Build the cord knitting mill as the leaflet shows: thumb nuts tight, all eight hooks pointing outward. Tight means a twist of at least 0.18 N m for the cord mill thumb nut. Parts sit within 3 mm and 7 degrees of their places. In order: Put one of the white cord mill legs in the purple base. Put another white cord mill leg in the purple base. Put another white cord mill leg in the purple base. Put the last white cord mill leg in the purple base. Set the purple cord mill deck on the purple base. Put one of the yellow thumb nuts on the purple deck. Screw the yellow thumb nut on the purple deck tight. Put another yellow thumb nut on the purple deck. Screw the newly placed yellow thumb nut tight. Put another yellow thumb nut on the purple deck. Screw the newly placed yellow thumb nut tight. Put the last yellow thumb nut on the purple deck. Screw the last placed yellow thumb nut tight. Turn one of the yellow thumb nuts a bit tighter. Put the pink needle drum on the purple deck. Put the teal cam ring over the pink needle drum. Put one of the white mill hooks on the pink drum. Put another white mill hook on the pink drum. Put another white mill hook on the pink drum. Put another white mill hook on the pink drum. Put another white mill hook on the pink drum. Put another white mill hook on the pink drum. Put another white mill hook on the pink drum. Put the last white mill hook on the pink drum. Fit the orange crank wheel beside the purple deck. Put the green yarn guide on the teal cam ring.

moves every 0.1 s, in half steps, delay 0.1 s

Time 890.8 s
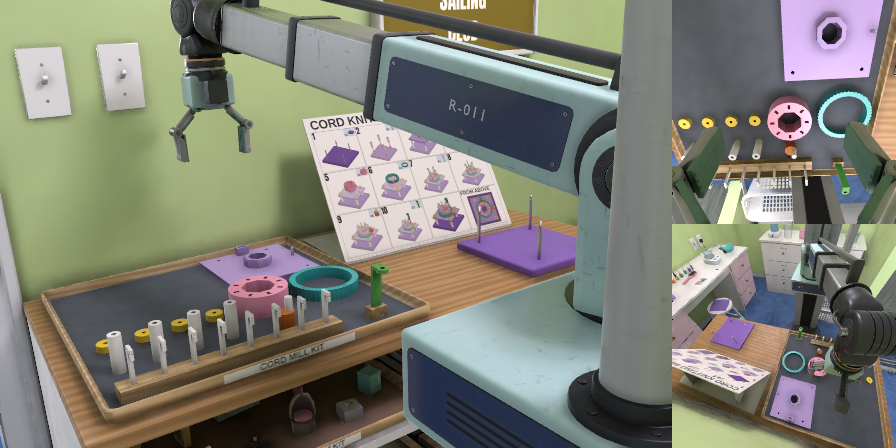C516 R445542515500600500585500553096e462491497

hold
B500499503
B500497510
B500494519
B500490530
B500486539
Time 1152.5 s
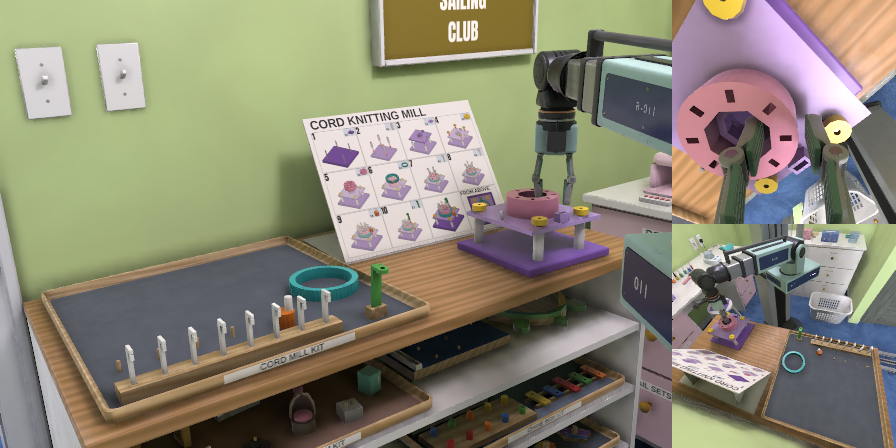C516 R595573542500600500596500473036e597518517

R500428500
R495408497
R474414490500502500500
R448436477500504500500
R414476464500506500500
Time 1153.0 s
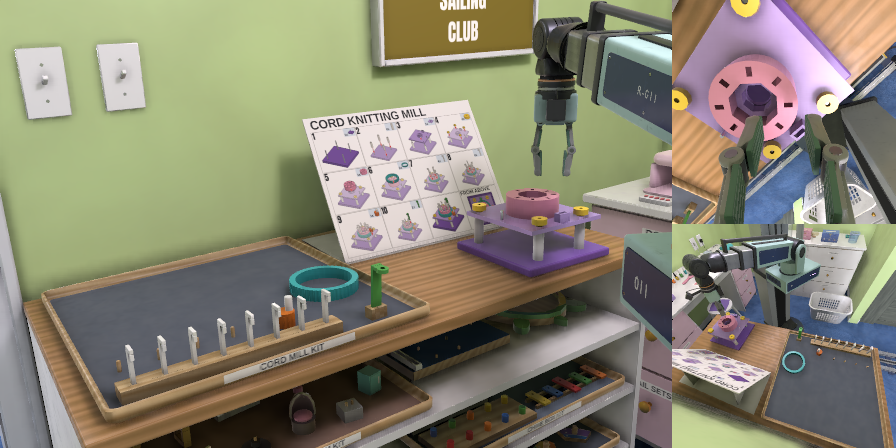C516 R593558541500600500596501472036e596507517

R388508454498506500500
R371532446498508500500
R362542444500508500500
R358544440500508500500
R358544440500508502500
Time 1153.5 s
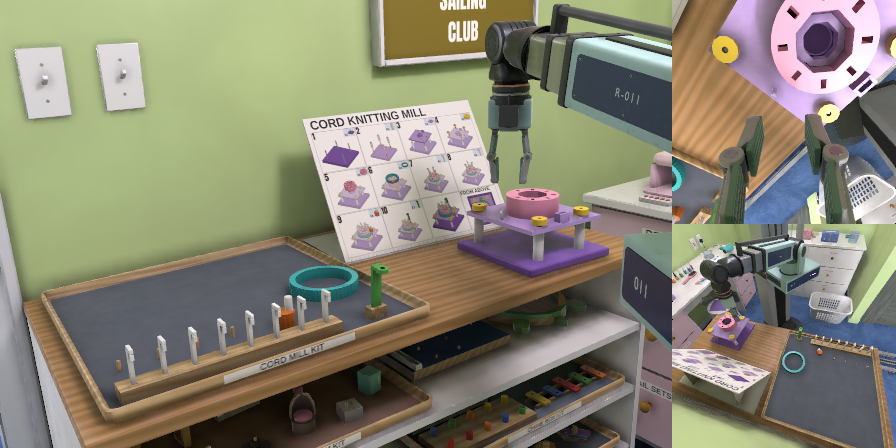C516 R569561531500600500595500468036e578507509

R356544440500508502500
R358544440500510502500
R356544440500510502500
R356546440498510502500
R356544440498508502500
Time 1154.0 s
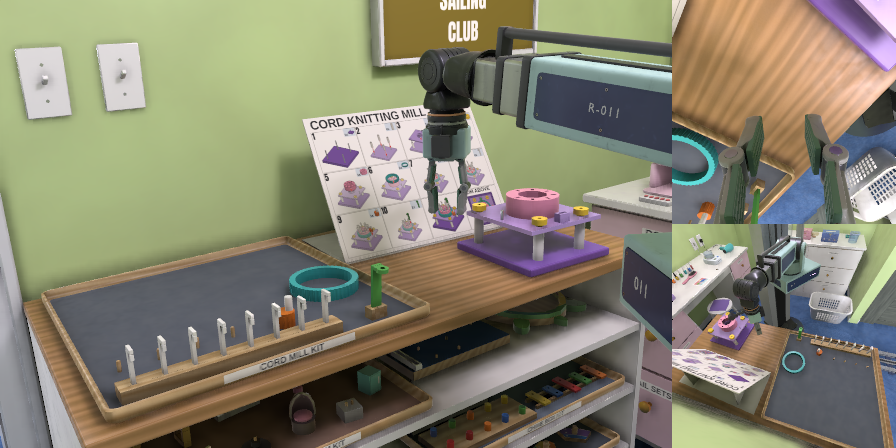C516 R539570519500600501592500461036e554515498

R356546440498508500500
R358544442500508500500
R365544445500508502500
R380546451500508502500
R401550460
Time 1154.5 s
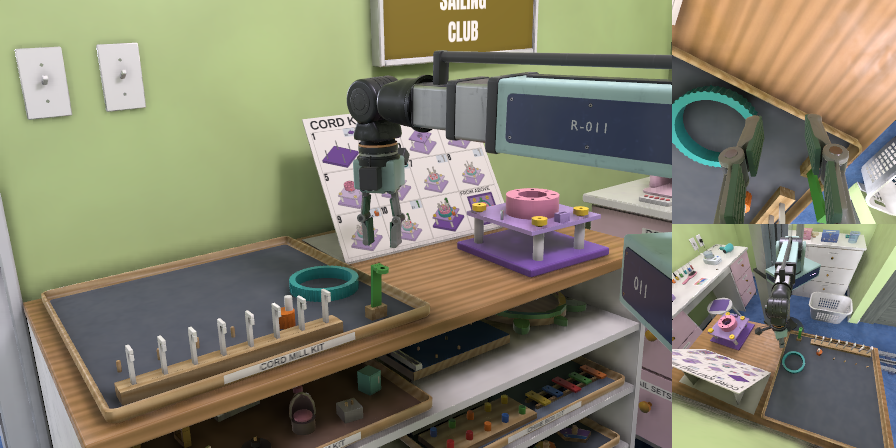C516 R508580506501600500590500456036e525524488

R433552473
R463546485
R485532494
hold
hold
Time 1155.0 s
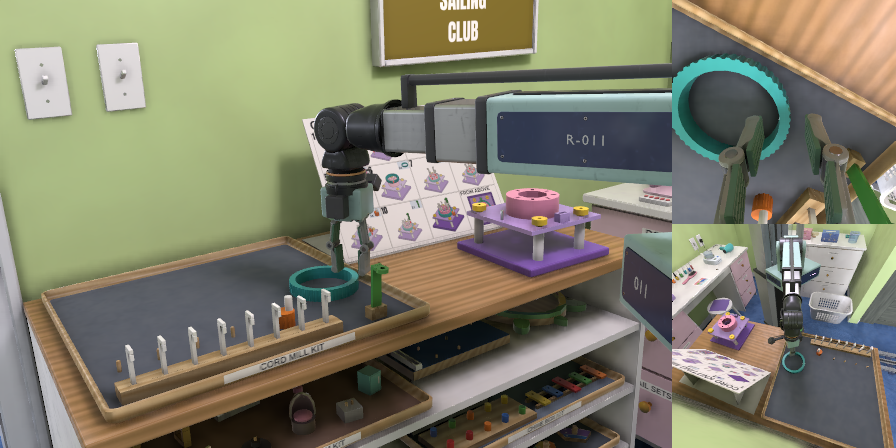C516 R499588503500600500589500455036e517530486

hold
hold
R500500500500502500488
hold
hold
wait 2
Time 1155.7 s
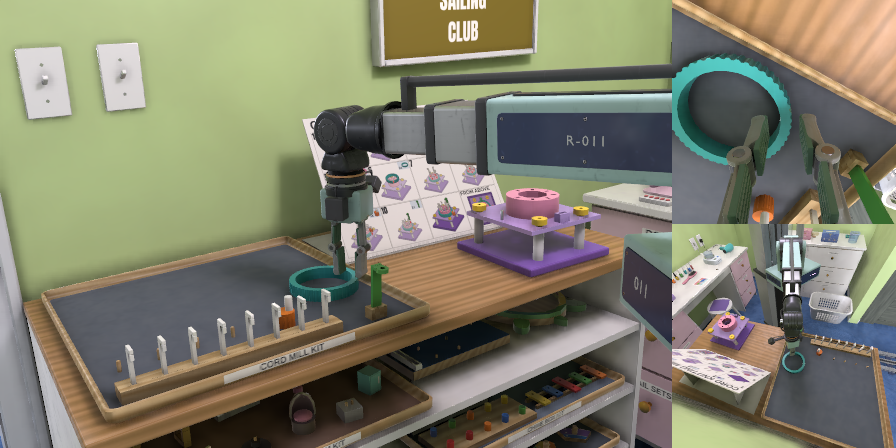C516 R499589503500600500589500454024e517531486

hold
R500506500
R502516498
R502524498
R502526498
R500522500
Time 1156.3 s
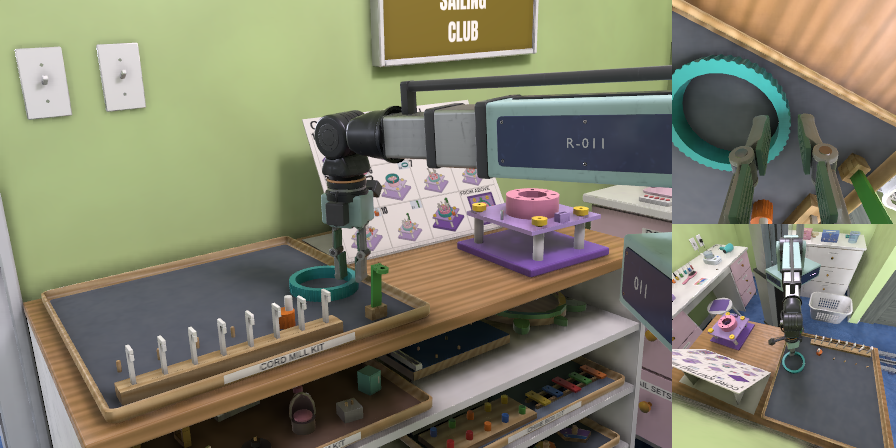C516 R499591502500600500589500454024e518532486

hold
hold
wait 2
R500500500500500500476
hold
hold
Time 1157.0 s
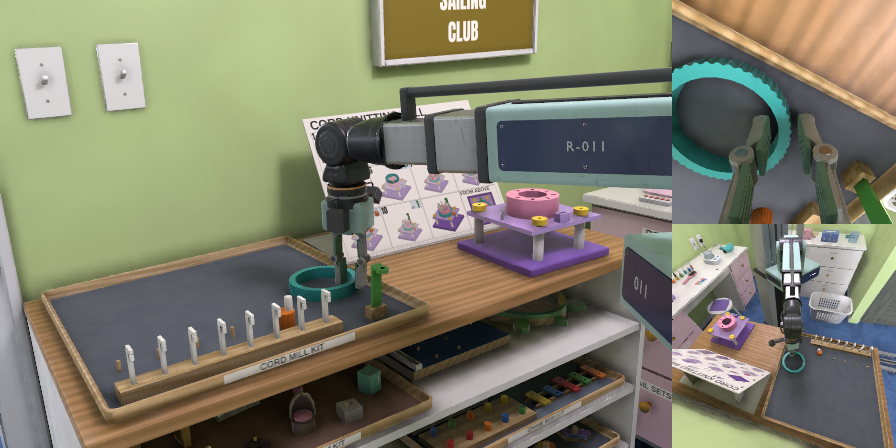C516 R499593503500600500589500454024e518535486

hold
hold
hold
R500488500
R500470500
R511444504
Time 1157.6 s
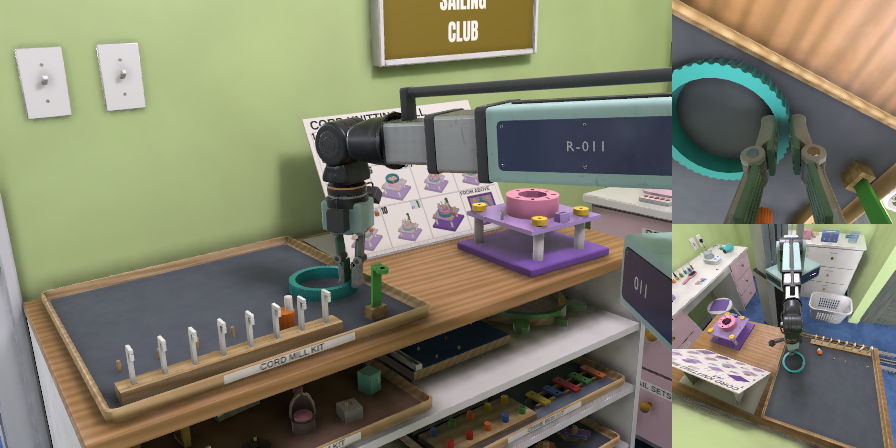C516 R499593503500600500589500454010e518534486

R532424511
R564418523
R596428536
R622442545
R637450551
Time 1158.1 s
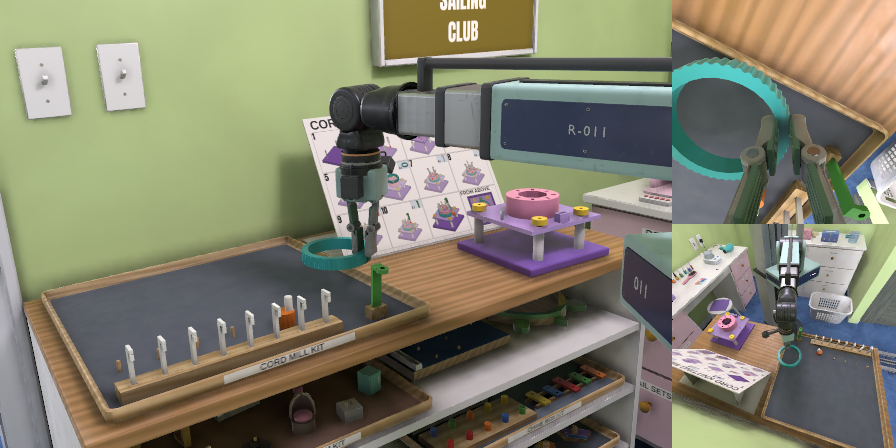C516 R507579506500600500589500454010e525523488

R643452552
R645452551
R645452553
R645452553
R645452553
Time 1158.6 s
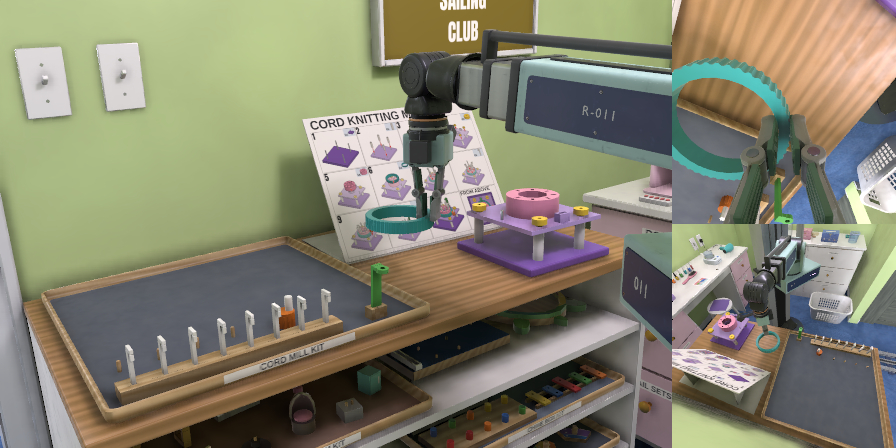C516 R536569516499600500589501454010e550515495

R645452553
R645452553
R645452553
R645452553
R645452553
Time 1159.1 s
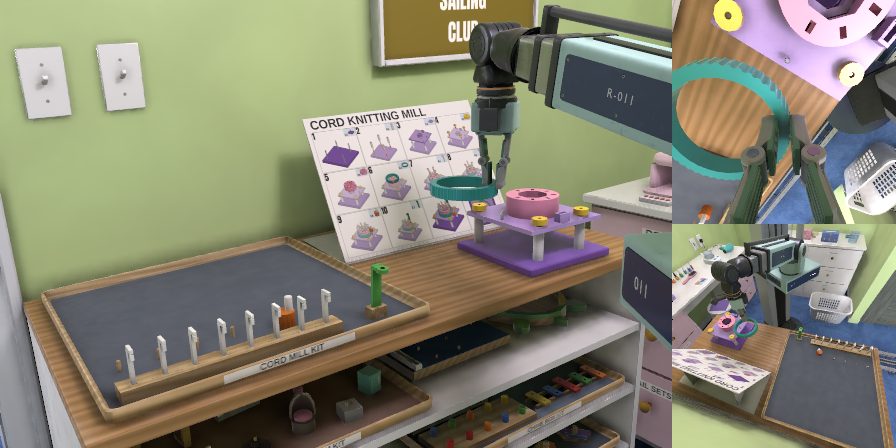C516 R566559527499600500589501454010e574507503

R639460550
R626472546
R599502538
R565542527
R533568515
